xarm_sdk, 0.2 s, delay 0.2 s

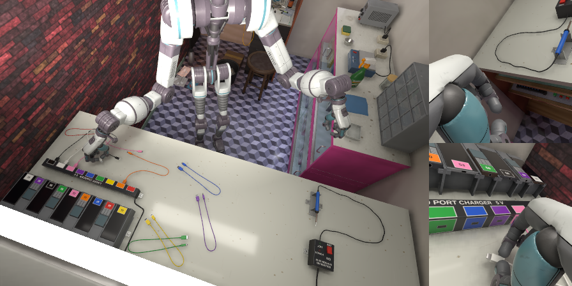R 448 -729 28, 12 -4 -99, 27 -96 7, 0, tips 24 45 133, 27 72 136, 9 56 78. L 621 482 202, 0 1 -100, -94 -34 -1, 2, tips 24 -42 133, 27 -75 135, 9 -54 93. Base. Camera 1068 -282 1102, -48 15 -86, 22 97 5
right.set_servo_cartesian([447.9, -729.2, 28.0, 175.7, -6.1, 16.3])
right.set_gripper_position(0)
right.move_thumb(24.4, 44.8, 132.8)
right.move_index(27.4, 71.8, 135.5)
right.move_middle(8.9, 55.6, 78.3)
left.set_servo_cartesian([621.3, 481.6, 202.4, -179.7, 0.6, -69.8])
left.set_gripper_position(17)
left.move_thumb(23.9, -41.7, 132.9)
left.move_index(26.9, -74.9, 135.5)
left.move_middle(9.0, -54.0, 92.8)
base.move(0.0, 0.0, 0.0)

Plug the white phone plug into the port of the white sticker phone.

right.set_servo_cartesian([438.4, -742.2, 45.0, 175.7, -6.1, 15.3])
right.set_gripper_position(4)
right.move_thumb(24.7, 48.9, 131.4)
right.move_index(28.4, 65.8, 132.5)
right.move_middle(8.8, 55.6, 78.2)
left.set_servo_cartesian([621.2, 481.9, 202.1, -179.7, 0.7, -69.8])
left.set_gripper_position(18)
left.move_thumb(23.8, -41.5, 132.9)
left.move_index(26.1, -74.9, 134.8)
left.move_middle(9.0, -54.0, 93.4)
base.move(0.1, 0.0, 0.0)
